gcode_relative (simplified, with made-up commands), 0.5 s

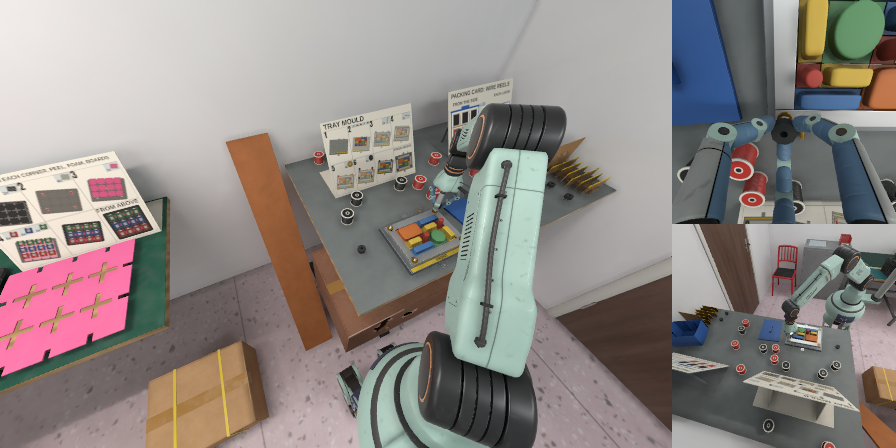R 406 -423 894, -6 1 -100, 50 87 -2, 24, tips 0 -20 146, 17 10 146, -18 10 146. Base. Head -25 52. Camera 41 178 1521, 56 -26 -79, -42 -91 0

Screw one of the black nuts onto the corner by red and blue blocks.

G91 G1 X-0.4 Y0.6 Z-4.3 A0.0 B0.0 C0.0 S9.4
M100 (middle) -0.3 0.9 -0.2
